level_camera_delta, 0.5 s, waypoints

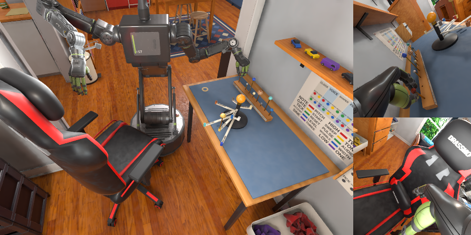R -462 615 785, 0 100 0, 4 0 -100, 96, tips 15 -12 123, 21 106 124, 4 106 125, -13 107 122, -28 104 102. L 450 801 1139, 11 98 -19, -48 22 85, 11, tips 15 -33 124, 24 -58 125, 7 -60 126, -10 -40 66, -21 -39 60. Base. Camera 1604, 0 74 67, 100 1 0

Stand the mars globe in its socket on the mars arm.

R500500500500500500500t500500500 L500486501500500500489t500494499i499503499m500505499r500500497l501500497 B500500500
